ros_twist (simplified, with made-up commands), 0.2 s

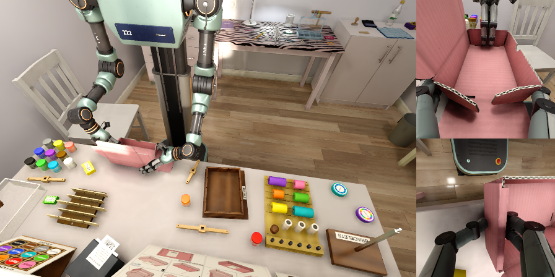R 359 -180 23, 0 33 -94, 1 94 33, 8, tips 0 -4 141, 12 21 147, -12 21 147. L 367 4 24, -3 -91 -41, -100 3 0, 126, tips 0 79 143, 12 -79 144, -12 -78 145. Base. Camera 905 373 817, -66 -10 -74, -16 99 1

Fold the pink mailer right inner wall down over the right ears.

right_twist: {linear: {x: 0.000, y: 0.000, z: 0.000}, angular: {x: 0.00, y: 0.00, z: 0.00}}
right_gripper: {position: 0.007}
right_thumb: {thumb_x: 0.000, thumb_y: -0.055, thumb_z: 0.025}
right_index: {index_x: 0.000, index_y: 0.056, index_z: 0.016}
right_middle: {middle_x: 0.000, middle_y: 0.056, middle_z: 0.015}
left_twist: {linear: {x: 0.000, y: 0.000, z: 0.000}, angular: {x: 0.00, y: 0.00, z: 0.00}}
left_gripper: {position: 0.126}
left_thumb: {thumb_x: 0.000, thumb_y: 0.000, thumb_z: 0.000}
left_index: {index_x: 0.000, index_y: 0.005, index_z: 0.000}
left_middle: {middle_x: 0.000, middle_y: 0.000, middle_z: 0.000}
cmd_vel: {linear: {x: 0.000, y: 0.000}, angular: {z: 0.00}}
